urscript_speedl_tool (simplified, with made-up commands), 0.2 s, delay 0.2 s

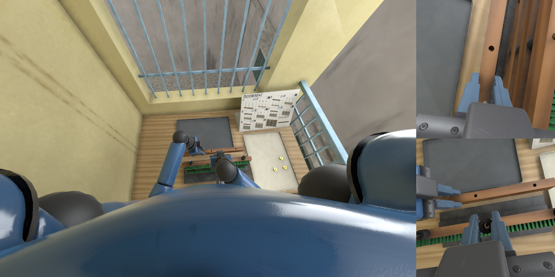R 52 684 237, -5 84 54, 100 0 9, 20. L -35 790 302, 43 90 4, 9 0 -100, 21. Base. Camera 988, 0 90 44, 100 0 0

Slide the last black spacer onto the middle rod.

right: speedl(in_tool([-0.005, -0.002, 0.002, 0.00, 0.00, 0.00]), a=5)
right: rq_move(255)
left: speedl(in_tool([0.000, 0.000, 0.000, 0.00, 0.00, 0.00]), a=5)
left: rq_move(254)
set_base([0.000, 0.000, 0.00])
